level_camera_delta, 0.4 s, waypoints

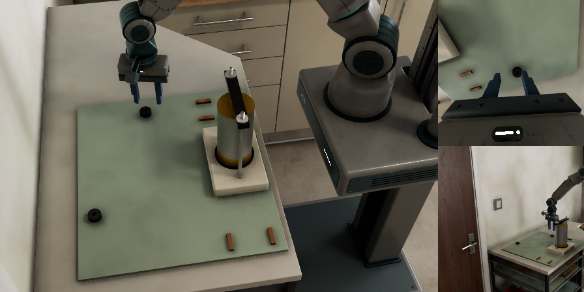R -170 967 973, 1 100 0, -100 1 7, 43. Base. Camera 1059, 0 76 65, 100 0 0

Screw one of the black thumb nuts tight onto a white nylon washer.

R485519522500496501500 B500500500
